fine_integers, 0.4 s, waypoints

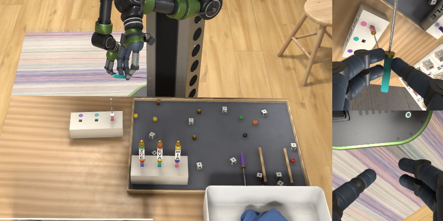R 73 -198 548, 0 -1 -100, 100 0 0, 27, tips 0 -23 145, 12 22 147, -12 22 147. L 454 240 1048, 45 11 -89, 31 91 27, 5, tips 0 12 146, 12 -11 146, -12 -11 146. Base. Camera 1283 1043 2102, -54 -42 -73, -63 78 2
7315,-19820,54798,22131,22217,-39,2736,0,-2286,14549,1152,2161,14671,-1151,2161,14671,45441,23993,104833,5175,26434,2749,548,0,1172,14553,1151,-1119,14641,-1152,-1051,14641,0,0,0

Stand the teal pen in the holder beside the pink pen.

7319,-19862,54780,22132,22217,-45,2722,0,-2312,14556,1152,2117,14709,-1151,2117,14709,48391,21901,103046,9953,26504,7724,0,0,-10,14066,1151,-1,14168,-1151,85,14154,-9,-20,-2
